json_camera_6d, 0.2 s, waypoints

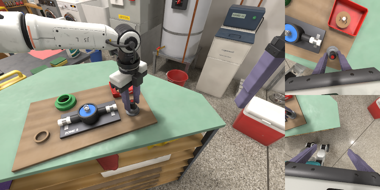R 279 16 276, 0 71 70, 100 5 -5, 128. L -42 36 531, 0 71 70, 64 -54 55, 42. Base. Camera 456, 0 -71 -70
{"right": {"position": [0.279, 0.016, 0.276], "rotation": [0.071, -0.701, 0.710, 0.997, 0.050, -0.050], "gripper": 0.128}, "left": {"position": [-0.042, 0.036, 0.531], "rotation": [-0.771, -0.447, 0.453, 0.636, -0.543, 0.548], "gripper": 0.042}, "base": [0.000, 0.000, 0.000]}

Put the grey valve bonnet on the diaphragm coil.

{"right": {"position": [0.279, 0.016, 0.276], "rotation": [0.071, -0.701, 0.710, 0.997, 0.050, -0.050], "gripper": 0.128}, "left": {"position": [-0.042, 0.035, 0.531], "rotation": [-0.771, -0.447, 0.453, 0.636, -0.542, 0.549], "gripper": 0.009}, "base": [0.000, 0.000, 0.000]}
